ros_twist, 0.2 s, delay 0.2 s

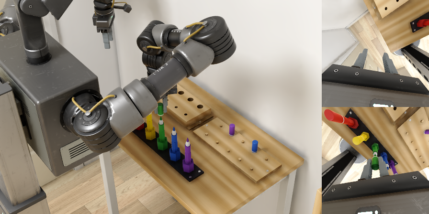R 397 -62 183, 0 0 -100, 88 -48 0, 19. L 450 336 231, 1 0 -100, -68 -73 0, 45. Base. Camera -373 -1194 1316, 44 64 -64, 80 -59 -5

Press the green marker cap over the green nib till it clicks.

right_twist: {linear: {x: -0.004, y: 0.001, z: -0.021}, angular: {x: 0.00, y: 0.00, z: 0.00}}
right_gripper: {position: 0.009}
left_twist: {linear: {x: 0.000, y: 0.000, z: 0.000}, angular: {x: 0.00, y: 0.00, z: 0.00}}
left_gripper: {position: 0.045}
cmd_vel: {linear: {x: 0.000, y: 0.000}, angular: {z: 0.00}}
